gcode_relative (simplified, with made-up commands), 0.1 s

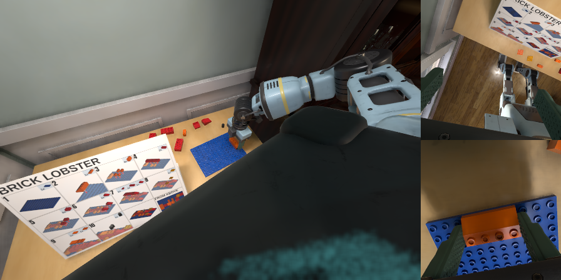R 420 -380 26, 1 0 -100, -99 10 -1, 62. L 371 333 633, 0 0 -100, 0 -100 0, 110. Base. Head -35 54. Camera 150 -42 610, 48 -34 -81, -58 -82 0

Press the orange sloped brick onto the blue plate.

T1 G91 G1 X0.0 Y0.0 Z0.0 A0.0 B0.0 C0.0 S74.3
